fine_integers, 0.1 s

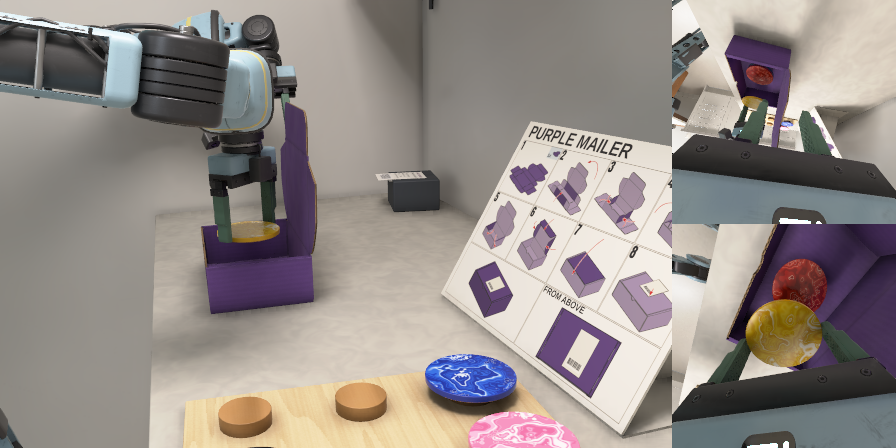R 456 -30 116, 0 0 -100, 79 61 0, 99. L 575 225 243, -8 -61 -79, 99 -13 0, 45. Base. Camera 242 -1061 397, 32 91 -26, 94 -34 -4
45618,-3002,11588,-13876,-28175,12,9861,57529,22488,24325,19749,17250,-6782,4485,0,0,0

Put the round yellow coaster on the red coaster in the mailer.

46153,1846,11288,-13881,-28206,-74,9260,57532,22509,24315,19741,17256,-6782,4485,-1,3,0
